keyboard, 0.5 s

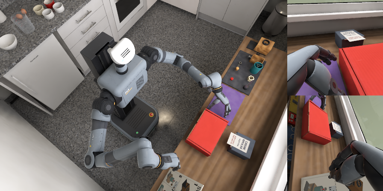R 80 975 66, 11 96 -26, 96 -4 27, 0, tips 16 41 122, 24 52 125, 6 51 124, -13 52 121. L 416 1118 399, -24 82 -53, -86 6 50, 92, tips 16 7 123, 29 -101 125, 6 -101 125, -17 -101 121. Base. Camera 1175, -6 90 43, 100 6 0

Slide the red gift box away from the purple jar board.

L> a30 f2 s53
